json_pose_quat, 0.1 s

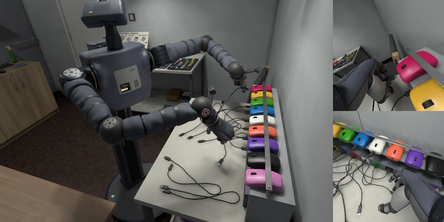R 530 167 122, -42 25 -87, 82 52 -25, 50, tips 15 2 124, 15 91 125, 6 43 74, -10 40 66, -21 39 59. L 380 591 133, 11 23 -97, 50 -86 -15, 1, tips 17 -35 105, 19 -56 108, 7 -45 63, -10 -44 56, -22 -42 51. Base. Camera 947 -410 672, -69 51 -51, 63 77 -8
{"right": {"position": [0.530, 0.167, 0.122], "rotation": [0.253, -0.489, -0.835, 0.001], "gripper": 0.050, "thumb": [0.015, 0.002, 0.124], "index": [0.015, 0.091, 0.125], "middle": [0.006, 0.043, 0.074], "ring": [-0.010, 0.040, 0.066], "little": [-0.021, 0.039, 0.059]}, "left": {"position": [0.380, 0.591, 0.133], "rotation": [0.098, -0.960, -0.250, -0.081], "gripper": 0.001, "thumb": [0.017, -0.035, 0.105], "index": [0.019, -0.056, 0.108], "middle": [0.007, -0.045, 0.063], "ring": [-0.010, -0.044, 0.056], "little": [-0.022, -0.042, 0.051]}, "base": [0.000, 0.000, 0.000]}

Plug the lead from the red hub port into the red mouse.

{"right": {"position": [0.531, 0.167, 0.122], "thumb": [0.015, 0.003, 0.124], "index": [0.015, 0.090, 0.125], "ring": [-0.010, 0.040, 0.067]}, "left": {"position": [0.381, 0.591, 0.132], "rotation": [0.099, -0.959, -0.251, -0.082], "gripper": 0.000, "thumb": [0.019, -0.051, 0.096], "index": [0.023, -0.039, 0.097], "middle": [0.007, -0.044, 0.064], "ring": [-0.010, -0.043, 0.056], "little": [-0.021, -0.042, 0.051]}}
